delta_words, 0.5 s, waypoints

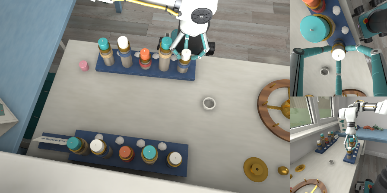R 135 650 441, 1 100 0, 90 -1 45, 42, tips 0 -27 199, 23 14 198, -24 14 199. Base. Camera 779, -2 92 38, 100 3 0

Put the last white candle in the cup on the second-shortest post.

R left 1 up 97 near 9 tipleft 1 open 9t500496500i504502501m496502501 B500500500
